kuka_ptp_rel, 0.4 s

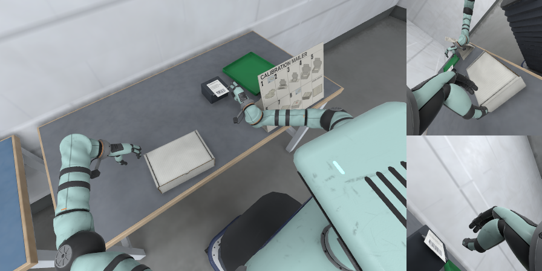R joints 34 53 -51 88 -36 -64 129, 625 -348 156, 83 -25 -49, 50 -5 87, 24, tips 13 21 104, 18 57 106, 3 58 105. L joints 71 48 -55 57 141 -96 -47, 574 211 192, 0 0 -100, 7 100 0, 39, tips 13 -14 104, 18 -65 105, 4 -65 105. Torso joints 281. Base. Camera 137 166 842, 45 -30 -84, -61 -79 -5

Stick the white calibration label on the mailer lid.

R: PTP_REL {A1 1.19, A2 -5.59, A3 -1.72, A4 -11.18, A5 -7.69, A6 2.65, A7 6.54}
R: GRIP(23.6)
L: PTP_REL {A1 0.02, A2 -0.01, A3 -0.01, A4 0.03, A5 -0.03, A6 0.02, A7 0.05}
L: GRIP(38.5)
